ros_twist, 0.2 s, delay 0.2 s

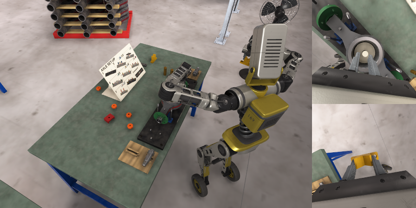R 464 -386 1045, 14 -26 -95, -87 -49 0, 44. L 388 323 1010, 9 29 -95, 96 -27 1, 24. Base. Camera -453 817 1933, 62 -27 -74, -39 -92 1

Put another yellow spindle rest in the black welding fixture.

right_twist: {linear: {x: -0.002, y: -0.002, z: 0.004}, angular: {x: 0.00, y: 0.00, z: 0.00}}
right_gripper: {position: 0.034}
left_twist: {linear: {x: 0.002, y: 0.000, z: 0.000}, angular: {x: 0.00, y: 0.00, z: 0.00}}
left_gripper: {position: 0.024}
cmd_vel: {linear: {x: 0.297, y: -0.014}, angular: {z: -0.58}}
